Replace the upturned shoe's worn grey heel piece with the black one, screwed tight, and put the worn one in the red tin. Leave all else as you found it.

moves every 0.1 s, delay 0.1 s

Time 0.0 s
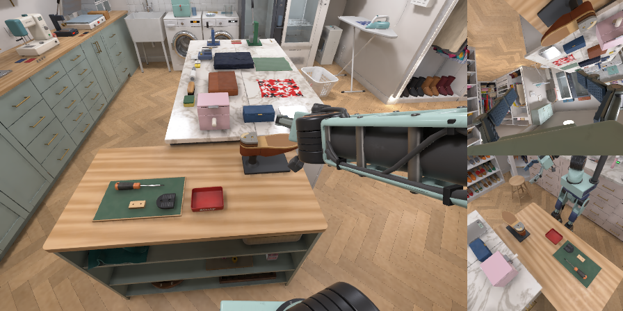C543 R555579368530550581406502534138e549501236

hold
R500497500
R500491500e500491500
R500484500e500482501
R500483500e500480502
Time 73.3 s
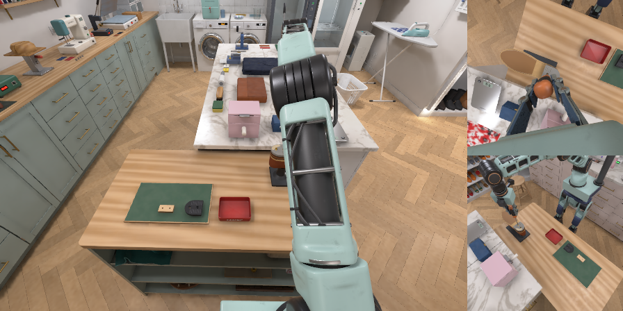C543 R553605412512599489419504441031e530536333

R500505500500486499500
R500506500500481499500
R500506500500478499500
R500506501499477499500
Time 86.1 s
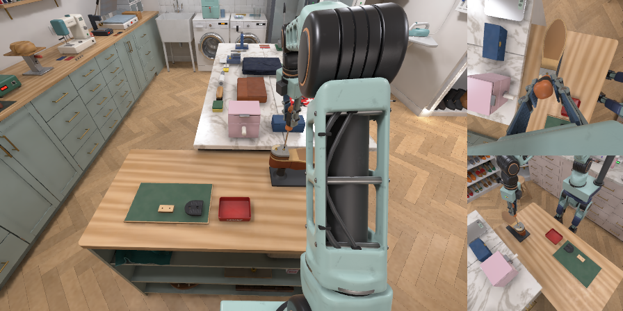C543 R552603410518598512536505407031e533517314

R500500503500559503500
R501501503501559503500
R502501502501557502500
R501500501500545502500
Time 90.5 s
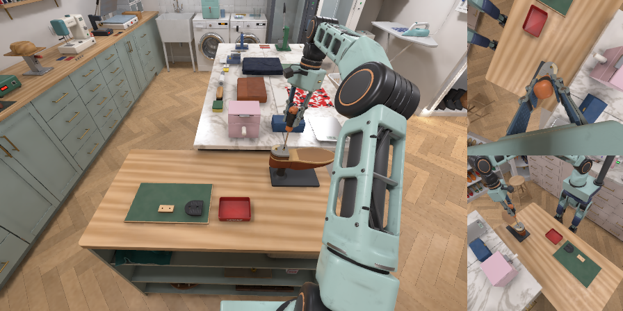C543 R554603412487599490432499573031e560539331

R501496498501521501500
R502500498501537502500
R502500497501550503500
R500500497500556503500
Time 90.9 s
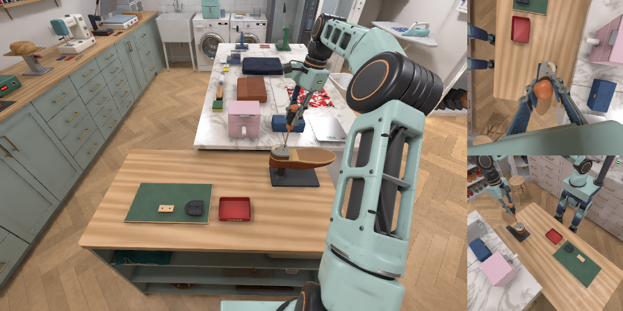C543 R554602411482598497468497595031e562534327

R500500497500559502500
R499500497500559502500
R499499497501558503500
R498499498501559503500
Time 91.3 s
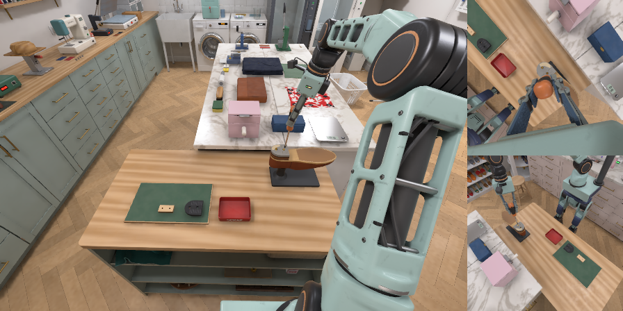C543 R554602410483598513553497585031e560521315

R498500498500559503500
R497500499500559503500
R498500500500558503500
R498500501500558503500e477498501
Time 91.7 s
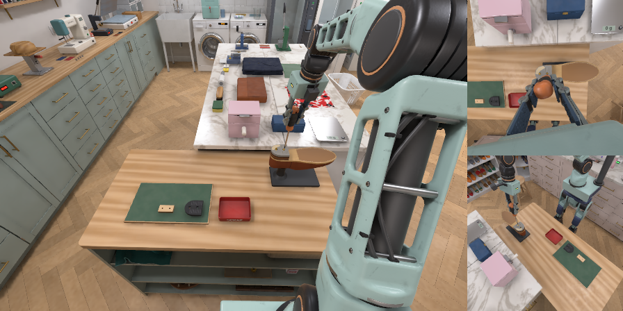C543 R553602409496597524599501512031e550513308

R497500501500558503500
R498500502500558502500
R498500502500559502500
R498500503501558503500
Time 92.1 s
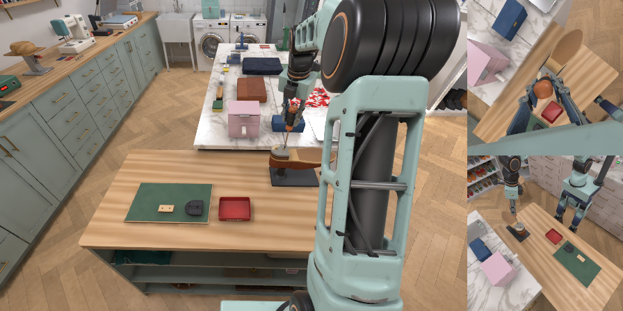C543 R552602410513597519573504431031e539513310

R499501502501559503500
R500501502501559503500
R500501503500558502500
R501500503500559502500
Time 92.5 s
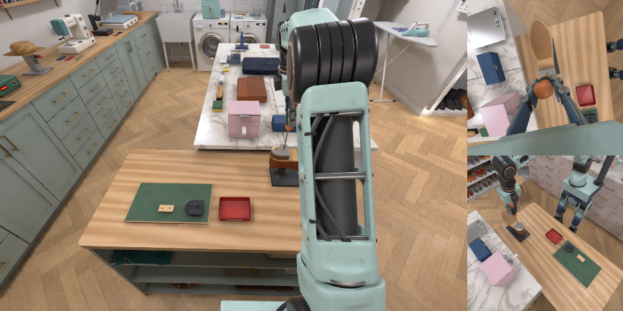C543 R552602411519598504492506400031e531521319

R502501503501557502500
R502501502501546502500
R501500500501533502500
R501500500501518501500
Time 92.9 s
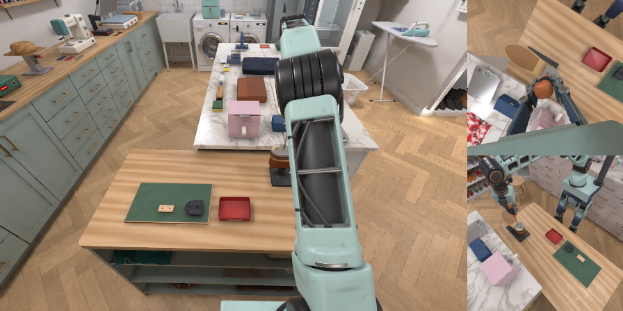C543 R552603412514599490425505434031e531533331

hold
hold
R499505500
R499510499
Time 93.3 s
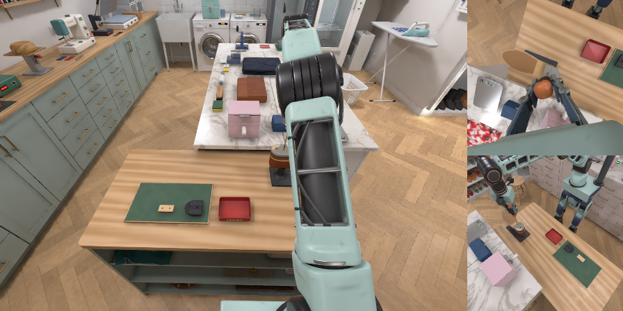C543 R553603412513599490419505441031e531535332

hold
R500504500500499500500
R500504501499491500500
R500504501499479499500
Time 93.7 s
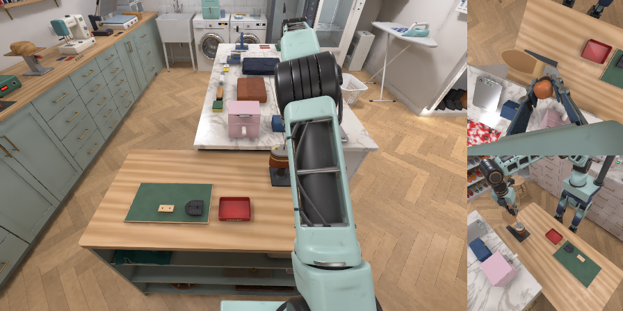C543 R552604412514599490421505439031e531535332

R500505500499463498500
R500505499499450498500
R500505499499443498500
R500505499499442497500
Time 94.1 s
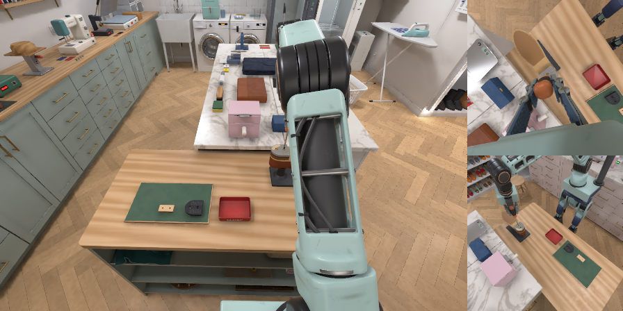C543 R552604412519598500469506405031e529528326

R501505499499441497500e515475475
R501505499499440498500
R502505499499441498500
R501505499499441497500
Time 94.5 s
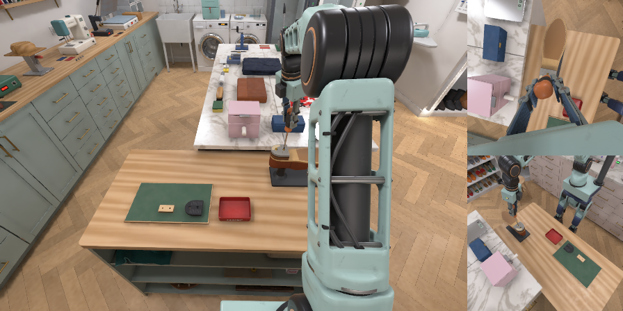C543 R552604411516597517554506416031e534517315

R501505500499442497500
R501505501498441497500
R501505501499442497500
R501505500499441497500
